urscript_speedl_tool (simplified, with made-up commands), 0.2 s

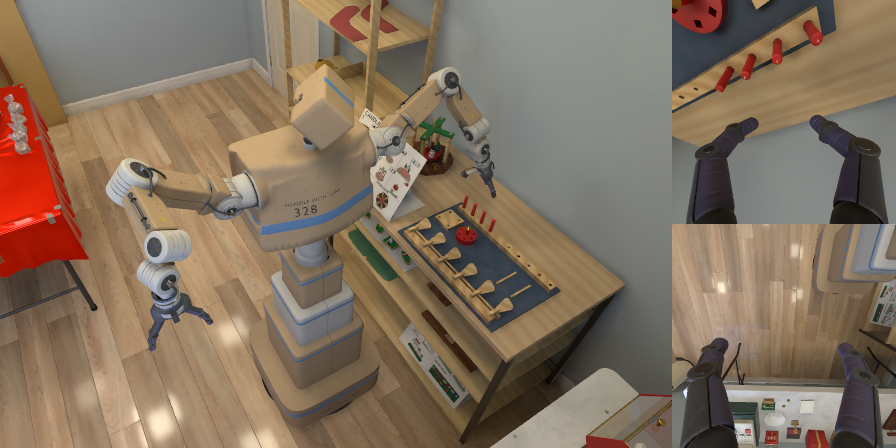R -370 1070 648, 0 100 0, 86 0 51, 126, tips 0 -74 146, 0 74 147. L 626 1254 1418, 42 91 6, -13 -1 99, 60, tips 0 39 146, 0 -38 147. Base. Camera 1417, 1 72 70, 100 -2 0

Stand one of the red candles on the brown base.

right: speedl(in_tool([0.000, 0.000, 0.000, 0.00, 0.00, 0.00]), a=5)
right: rq_move(0)
right: set_thumb([0.000, 0.000, 0.000])
right: set_index([0.000, 0.000, 0.000])
left: speedl(in_tool([0.060, -0.215, 0.065, 0.36, 0.12, 0.75]), a=5)
left: rq_move(133)
left: set_thumb([0.000, 0.000, 0.000])
left: set_index([0.000, 0.000, 0.000])
set_base([0.000, 0.000, 0.00])
